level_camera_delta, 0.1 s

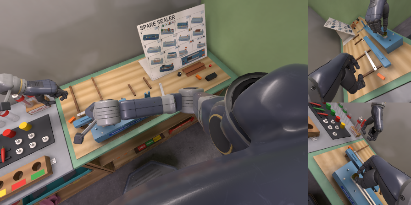R -227 568 232, 1 100 0, -79 0 61, 2, tips 15 35 124, 16 59 125, 6 44 75, -10 40 66, -21 39 59. L -422 547 319, 0 100 0, -86 0 -50, 8, tips 17 -30 106, 18 -63 107, 7 -43 74, -10 -40 66, -21 -39 59. Base. Head -30 60. Camera 682, 0 87 50, 100 0 0

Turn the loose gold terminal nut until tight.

R500500500499445501501t500500500i500500500m500500500r500500501l501500500 L500500500500500500500t500500499i500500500m500500500r500500500l500500500 B500500500
